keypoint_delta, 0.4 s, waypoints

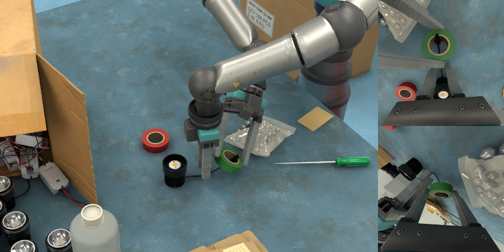R 105 952 950, -26 63 -73, 86 49 12, 60. L 49 974 935, 1 100 0, 22 0 -98, 24. Camera 1000, 1 67 74, 100 -2 0

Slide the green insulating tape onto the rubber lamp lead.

R500500500508504501492495499 L475503495500499496498499504
